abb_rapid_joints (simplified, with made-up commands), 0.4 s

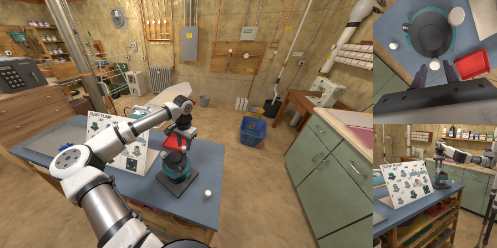R joints -57 97 78 110 79 98 161, 699 8 185, 0 -1 -100, 58 81 -1, 40. Torso joints 668. Base. Camera 258 -1 627, 82 -1 -57, -1 -100 0
MoveAbsJ [-56.6,96.6,78.3,109.7,79.3,98.4,161.0], v10, fine, tool0;
g_MoveTo 40.5;
Set_torso [668.4];
Set_base [0.0,0.0,0.0];

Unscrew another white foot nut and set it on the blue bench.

MoveAbsJ [-56.8,95.5,79.6,110.3,80.7,97.6,162.4], v40, fine, tool0;
g_MoveTo 16.5;
Set_base [0.1,-0.1,0.0];
